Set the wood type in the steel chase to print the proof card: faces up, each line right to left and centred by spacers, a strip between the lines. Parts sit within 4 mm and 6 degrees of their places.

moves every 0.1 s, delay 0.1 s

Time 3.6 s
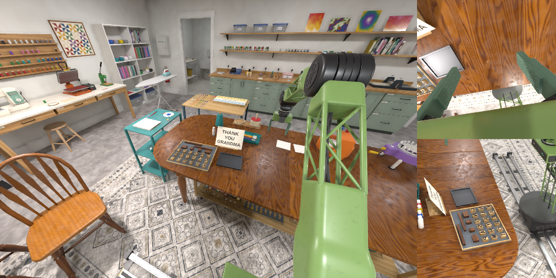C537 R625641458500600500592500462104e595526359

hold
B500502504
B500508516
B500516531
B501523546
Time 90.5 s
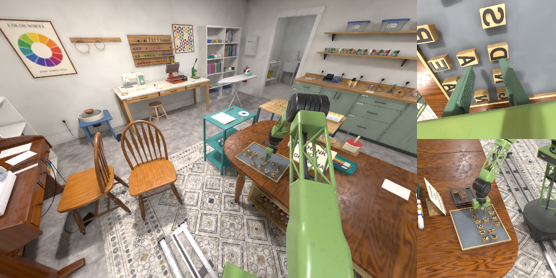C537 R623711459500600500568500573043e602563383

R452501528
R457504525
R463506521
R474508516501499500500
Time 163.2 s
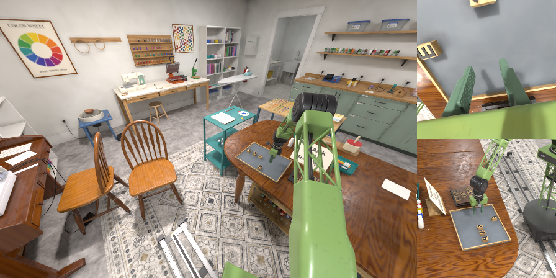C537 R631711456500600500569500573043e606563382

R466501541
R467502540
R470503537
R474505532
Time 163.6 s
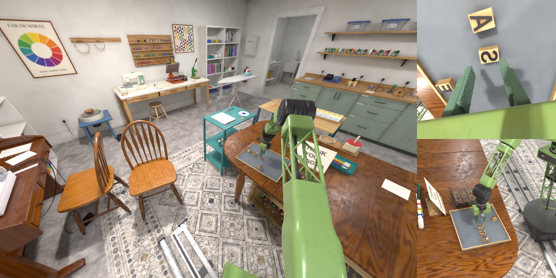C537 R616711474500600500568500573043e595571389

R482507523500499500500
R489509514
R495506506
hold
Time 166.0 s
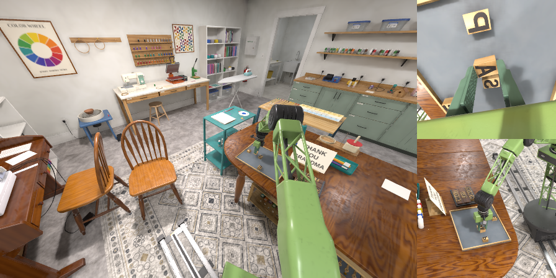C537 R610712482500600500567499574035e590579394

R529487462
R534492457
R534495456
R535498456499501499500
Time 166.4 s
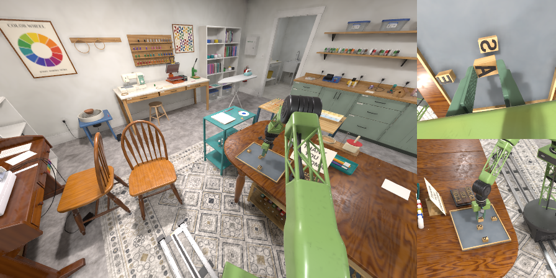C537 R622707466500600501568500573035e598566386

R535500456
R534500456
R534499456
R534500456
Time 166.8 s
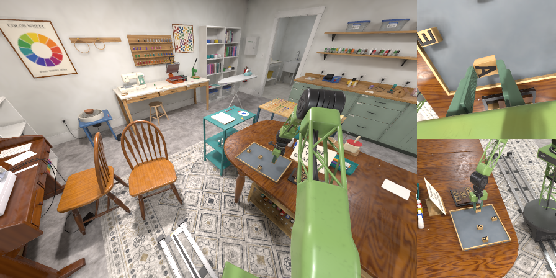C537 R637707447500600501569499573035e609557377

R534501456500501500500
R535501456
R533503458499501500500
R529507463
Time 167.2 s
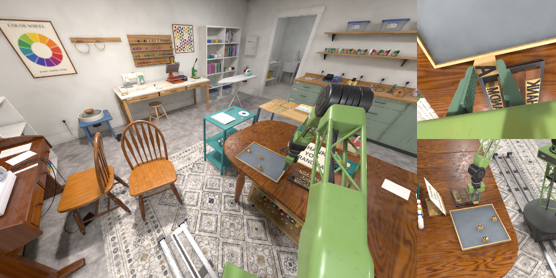C537 R652707428500600501569499572035e621550369

R522510471
R515511480
R508510490500501500500
R503506496
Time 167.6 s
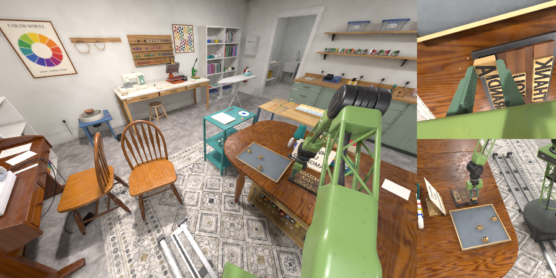C537 R660712417500600500570500572035e629550364

R501501499500500500500
hold
hold
R500506500
R500512500
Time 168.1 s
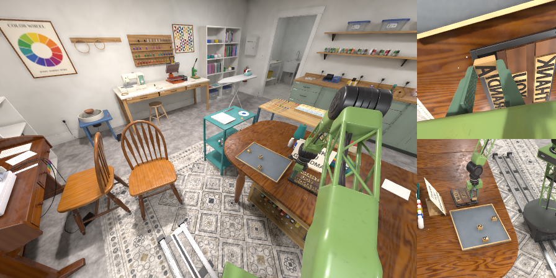C537 R661712416500600500570500571035e630551364

R503511501
R504506501
R503505500
R501508500
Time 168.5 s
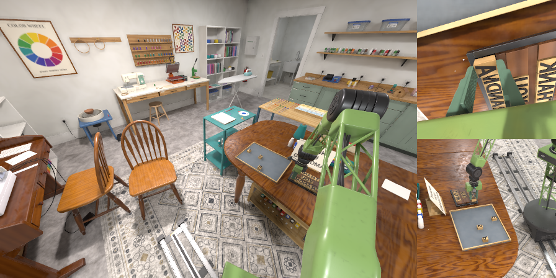C537 R662716417500600500570500571035e632554365

R500507500
R500505500500500500510
R500502500500500500505
hold
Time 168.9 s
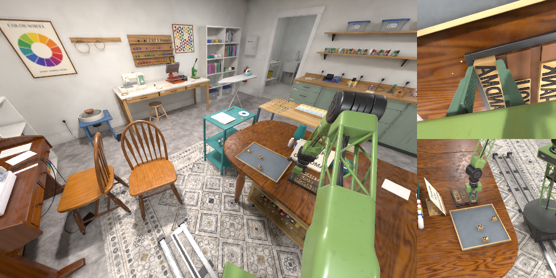C537 R662719417500600500570500571035e633556366

hold
R500499500
R500494500
R501488500500500500540
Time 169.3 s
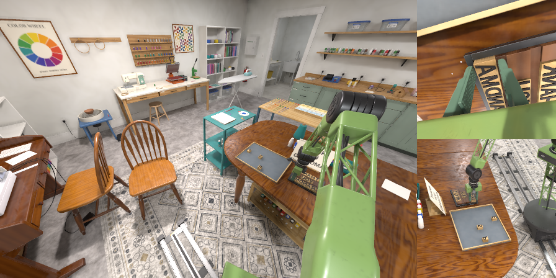C537 R662719416500600500570500571040e633556366

R504485498500500500540
R508483495500500500540
R516474491500500500540
R524464487500500500537
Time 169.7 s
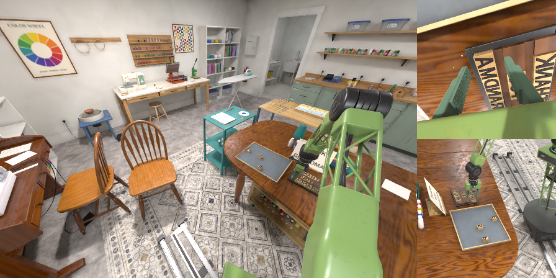C537 R664713416500600500570500571067e632551363

R530460484
R531461483
R531466483
R530471483
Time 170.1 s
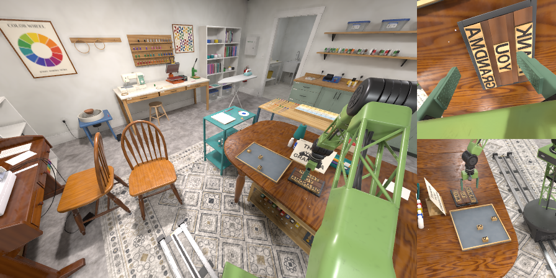C537 R675697409500600500570500571104e636541352

R528478485
R524485487
R517492491
R510497494
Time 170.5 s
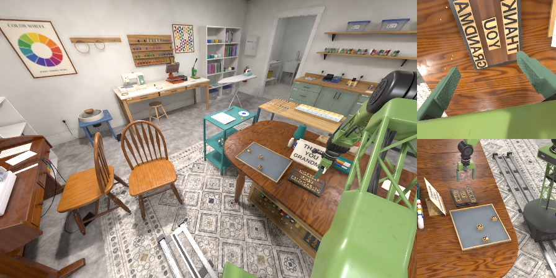C537 R687687403500600500570500571104e641535344

R505499497
hold
hold
hold
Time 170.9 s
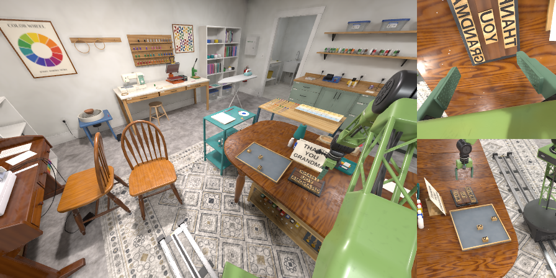C537 R690686401500600500570500571104e643535342

hold
hold
hold
hold
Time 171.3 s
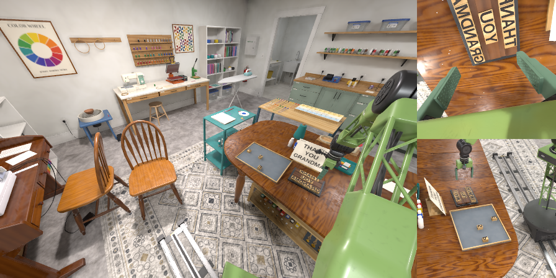C537 R690686401500600500570500571104e643535342

hold
hold
hold
hold
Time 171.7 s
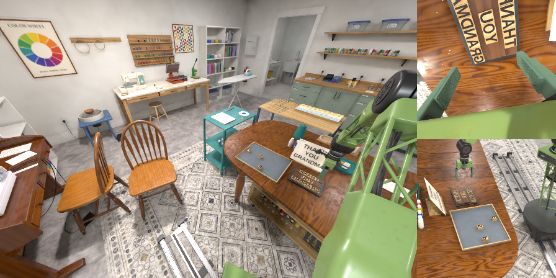C537 R690686401500600500570500571104e643535342

done
